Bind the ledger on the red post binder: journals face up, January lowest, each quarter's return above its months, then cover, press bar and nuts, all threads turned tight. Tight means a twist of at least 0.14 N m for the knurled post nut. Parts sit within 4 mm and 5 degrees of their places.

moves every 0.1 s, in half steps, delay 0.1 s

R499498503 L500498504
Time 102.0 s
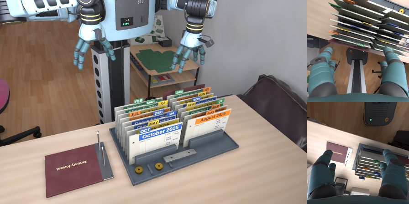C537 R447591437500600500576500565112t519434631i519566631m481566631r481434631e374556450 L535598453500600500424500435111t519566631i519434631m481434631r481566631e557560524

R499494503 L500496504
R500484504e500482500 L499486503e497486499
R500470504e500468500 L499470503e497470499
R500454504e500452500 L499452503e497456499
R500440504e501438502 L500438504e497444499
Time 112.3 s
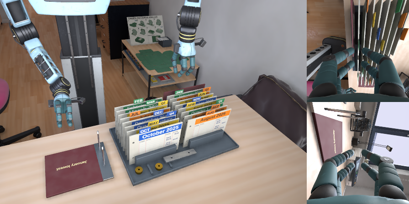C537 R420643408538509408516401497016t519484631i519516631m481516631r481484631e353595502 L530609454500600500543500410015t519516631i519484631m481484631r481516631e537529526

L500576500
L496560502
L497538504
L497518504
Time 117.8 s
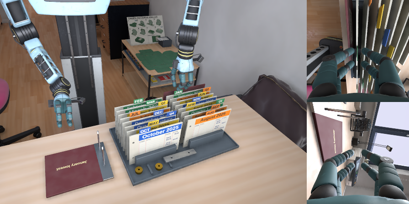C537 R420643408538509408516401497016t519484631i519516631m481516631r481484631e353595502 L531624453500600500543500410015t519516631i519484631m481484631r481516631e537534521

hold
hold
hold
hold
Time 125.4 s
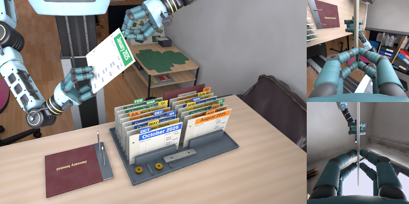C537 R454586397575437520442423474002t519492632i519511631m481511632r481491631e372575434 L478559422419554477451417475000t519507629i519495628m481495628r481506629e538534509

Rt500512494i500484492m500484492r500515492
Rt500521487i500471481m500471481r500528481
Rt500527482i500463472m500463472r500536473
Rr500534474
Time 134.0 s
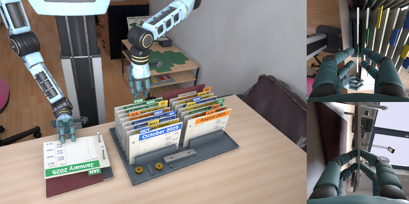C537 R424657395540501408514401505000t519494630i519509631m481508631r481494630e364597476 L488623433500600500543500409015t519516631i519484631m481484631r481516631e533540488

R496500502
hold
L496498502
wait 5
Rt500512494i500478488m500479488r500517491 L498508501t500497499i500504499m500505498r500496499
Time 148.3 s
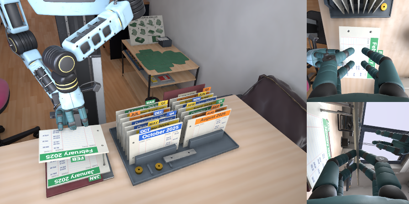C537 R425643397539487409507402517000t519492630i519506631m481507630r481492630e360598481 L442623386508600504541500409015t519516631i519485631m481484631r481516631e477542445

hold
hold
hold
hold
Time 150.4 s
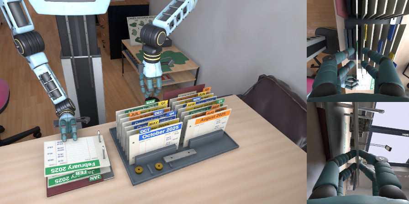C537 R425657397538496407511401508000t519492630i519506631m481507630r481492630e370595473 L499620431499600499542500409015t519516631i519485631m481484631r481516631e535532490

hold
L499502503
hold
hold
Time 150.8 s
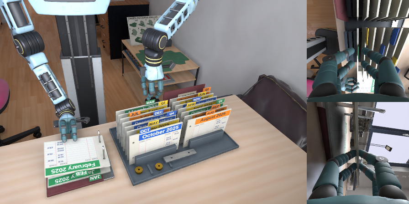C537 R425657397538497407511401508000t519492630i519506631m481507630r481492630e370595473 L500623432500600500542500409015t519516631i519485631m481484631r481516631e535532491

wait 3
R496498502
R495498503 L494498501
hold
hold
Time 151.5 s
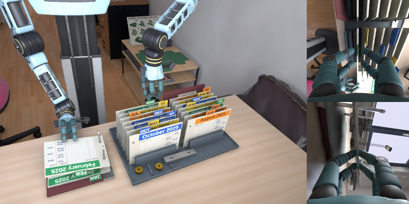C537 R425657397538497407511401508000t519492630i519506631m481507630r481492630e370595473 L500623432500600500542500409015t519516631i519485631m481484631r481516631e535532491

hold
hold
hold
hold
hold
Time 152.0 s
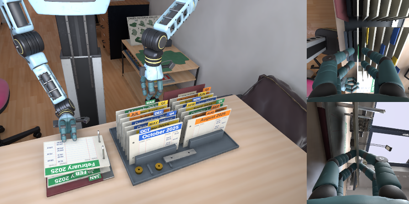C537 R425657397538497407511401508000t519492630i519506631m481507630r481492630e370596473 L500623432500600500542500409015t519516631i519485631m481484631r481516631e535532490

hold
Rt500511495i500479488m500479488r500520489 L498508501t500497499i500503499m500504499r500496499
Rt500499500i500499500m500500501r500499500 L497518499t500489496i500515494m500515494r500484494
R495498503t500498500i500502500m500502500r500498500 L497534499t500496498i500505498m500505498r500494498
R490498502t500496500i500504500m500504500r500496500 L497544499t500489495i500516493m500516493r500484492
R471500505t500494500i500508499m500507499r500495500 L496542502t500501501i500499501m500500501r500500501
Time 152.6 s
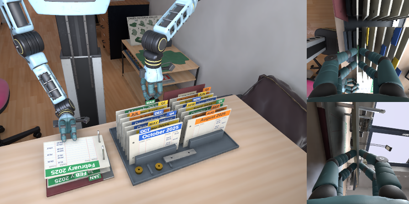C537 R425657397538496407511401508002t519490630i519508632m481508631r481490631e370596473 L500626432500600500542500409000t519509629i519493628m481492628r481507628e534533489

R453498509t500494501i500508499m500507500r500495500 L496528502t500494498i500509497m500510496r500489496
R437498512t500497501i500506500r500496500 Lt500500501i500501501m500501500r500498500
R434498514i500502500r500497499 L499518503t500501501i500499502m500499501r500500501
R447500510 Li500498502
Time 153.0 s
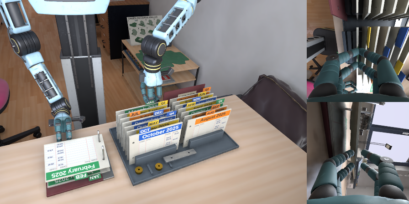C537 R419657399538496407511401508015t519484631i519516631m481515631r481483632e363597477 L499629432500600499543499410000t519507628i519496627m481495627r481505627e534535488

R467500505r500500499
Rr500501500
R494500501 Li500502500m500502500r500495499
Rr500502500 Lt500499499i500504498m500504498r500494497
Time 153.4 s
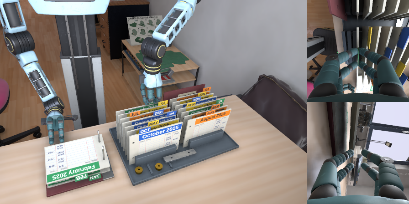C537 R412657400538497408511401508015t519484631i519516631m481516631r481482631e357598480 L500631432500600500543500409000t519509630i519493629m481493629r481508629e533536487

Lt500497499i500505498m500505499r500493498
R497498504r500501500 Li500504499m500504499r500494498
Li500503499r500495498
Lt500499500i500502499m500503499r500496499
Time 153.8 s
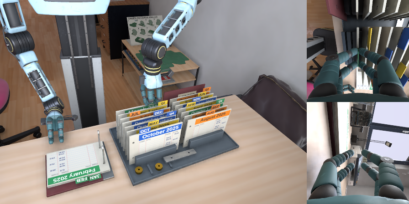C537 R412657400538496408511401508015t519484631i519516631m481516631r481484631e356598480 L500632432500600500542500409000t519508629i519493629m481493629r481507629e533536487

Lt500500501i500501500m500501500r500498500
R500500500 Lt500501500i500499500m500499500r500499500
Lt500502501i500498501r500500499
R500500500 Lm500499501r500501500
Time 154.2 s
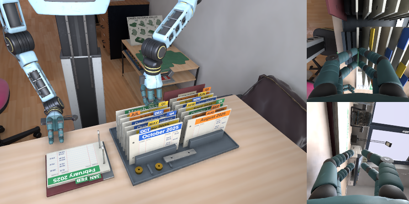C537 R412657400538496407511401508015t519484631i519516631m481516631r481484631e356598480 L500631432500600500542500409000t519509630i519492629m481492629r481508630e533536487

L498500501i500498501m500498501
Lt500502501i500497502m500497502r500504502
Li500498501
Lt500501500r500503501
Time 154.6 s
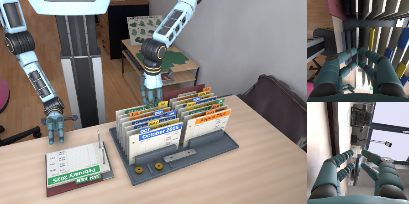C537 R412657400538496408511401508015t519484631i519516631m481516631r481484631e357598480 L500632432500600500542500409004t519510631i519490630m481490630r481509630e533536487

Li500499500m500499500r500501500
Rt500497500i500503500m500503500r500497500 Lt500497500i500502500m500503500r500497500
R498486501t500495500i500505500m500505500r500495500 Lt500495500i500505500m500506500r500495500
R498466501t500495500 Lr500495500
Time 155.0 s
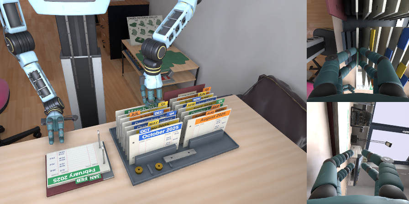C537 R412657400538496408511401508018t519483631i519517631m481517631r481483631e357598480 L500632432500600500542500409004t519510631i519490631m481490631r481510631e533536487

R500446500499496498500 Lt500495500i500505500m500505500r500495500
R503432501498492496500 Lt500493497i500509496m500510495r500490496
R504434500499488494500 Lt500484491i500524486m500524485r500476486
R511446499498482492500 Lt500477484i500535473m500536472r500465473
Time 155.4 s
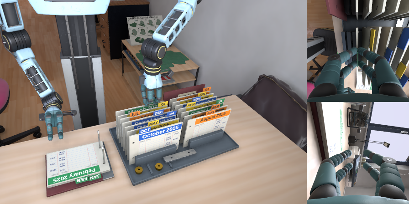C537 R413649400540496408510401508025t519479631i519521631m481521631r481479631e351597485 L500632432500600500542500409000t519506631i519493631m481493632r481507632e533536487

R516454497498476487500 L498496501t500476484i500536472m500536472r500465472
R521454497498470486500 L498490501t500477485i500535473
R522448496496464482500 L498468501
R527442496497458479500 L498438501
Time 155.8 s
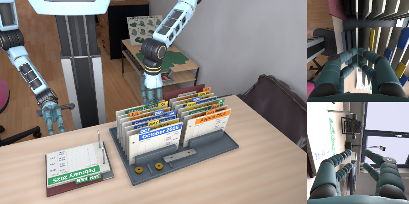C537 R416641399552493415502400509026t519479631i519521631m481521631r481479631e343596485 L500631432500600500542500409000t519505630i519494631m481494631r481506631e533536487

R532434494498452477500 L498394501
R537428494497446475500 L498354501
R540420492498440472500 L496326502
R545414492497436470500 L496310502e510448540
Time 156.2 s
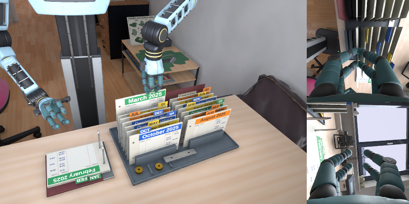C537 R422630398571484431486401509026t519479631i519521631m481521631r481479631e335594475 L500613431500600499543499409000t519505630i519494631m481494631r481506631e535531492

R547410491496432469500 L496318502501502502500e505450529
R550408489496430469500 L496338502501504502500
R550408489496428469500 L494378492498518510500
R549410490496430469500 L491418480494534520500
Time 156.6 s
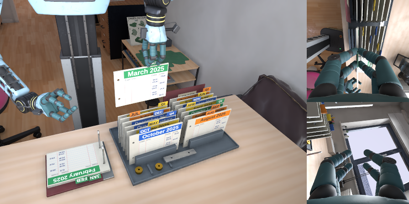C537 R431615397587469461467406502026t519479631i519521631m481521631r481479631e332589458 L499585431500600499541499409000t519505630i519494631m481494631r481506631e537523498

R547416491497436470500 L484454466485558534500
R545422492497442475500 L480478454477578544500
R539430493498448477500 L476484445464590550500
R535438494497454479500 L474482439453594551500
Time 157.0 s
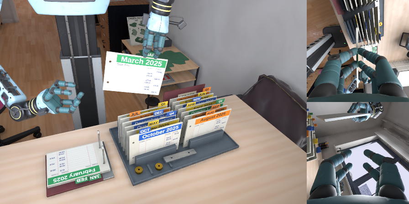C537 R439602396588454493453412489026t519479631i519521631m481521631r481479631e341584443 L497578425480598495509496401000t519505630i519494631m481494631r481506631e537523499

R530446497498460481500 L472470436442594550500
R525454497498466486500 L472458436435592549500
R519460498498474487500 L472446436426586549500
R515468499499480489500 L471438434418580547500e494516468
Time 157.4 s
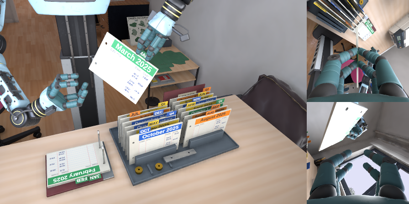C537 R444593395583445513448417479026t519479631i519521631m481521631r481479631e355580436 L492573415448584486464463414000t519505630i519494630m481494631r481506631e537526498

R510478502498486492500 L471440439416570542500
R505486502500490496500 L473446444420558536500
L478460457436542528500
L484474472454528520500
